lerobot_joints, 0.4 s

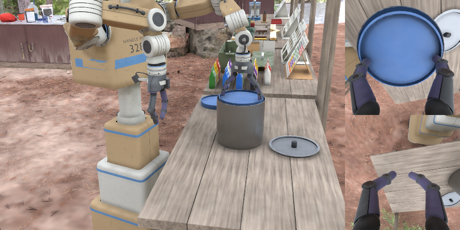R joints 123 45 -122 119 -72 16 65, 344 -316 250, 0 0 -100, -8 100 0, 27, tips 0 -22 146, 0 21 146. L joints 105 6 -118 72 -67 21 -23, 463 142 199, 1 -2 -100, 100 0 1, 126, tips 0 76 144, 0 -82 141. Torso joints 584. Base. Camera 979 -1339 722, -46 81 -36, 87 48 -3
{"right_j1.pos": 123.2, "right_j2.pos": 45.4, "right_j3.pos": -122.1, "right_j4.pos": 119.3, "right_j5.pos": -72.4, "right_j6.pos": 15.8, "right_j7.pos": 65.4, "right_grip.pos": 21, "right_thumb_x.pos": 0.0, "right_thumb_y.pos": -22.0, "right_thumb_z.pos": 145.7, "right_index_x.pos": 0.0, "right_index_y.pos": 21.4, "right_index_z.pos": 146.4, "left_j1.pos": 104.9, "left_j2.pos": 6.2, "left_j3.pos": -118.2, "left_j4.pos": 72.2, "left_j5.pos": -67.2, "left_j6.pos": 21.1, "left_j7.pos": -22.9, "left_grip.pos": 100, "left_thumb_x.pos": 0.0, "left_thumb_y.pos": 76.1, "left_thumb_z.pos": 143.8, "left_index_x.pos": 0.0, "left_index_y.pos": -82.4, "left_index_z.pos": 141.1, "t1.pos": 584.4, "forward.pos": 0.0, "left.pos": 0.0, "turn_left.pos": 0.0}

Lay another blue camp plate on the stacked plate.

{"right_j1.pos": 123.1, "right_j2.pos": 45.4, "right_j3.pos": -122.1, "right_j4.pos": 119.3, "right_j5.pos": -72.3, "right_j6.pos": 15.6, "right_j7.pos": 65.4, "right_grip.pos": 21, "right_thumb_x.pos": 0.0, "right_thumb_y.pos": -22.1, "right_thumb_z.pos": 145.6, "right_index_x.pos": 0.0, "right_index_y.pos": 20.6, "right_index_z.pos": 146.2, "left_j1.pos": 99.5, "left_j2.pos": 5.9, "left_j3.pos": -118.7, "left_j4.pos": 70.6, "left_j5.pos": -64.8, "left_j6.pos": 16.9, "left_j7.pos": -23.4, "left_grip.pos": 100, "left_thumb_x.pos": 0.0, "left_thumb_y.pos": 71.0, "left_thumb_z.pos": 145.8, "left_index_x.pos": 0.0, "left_index_y.pos": -73.0, "left_index_z.pos": 146.1, "t1.pos": 585.5, "forward.pos": -0.2, "left.pos": -0.3, "turn_left.pos": 0.0}
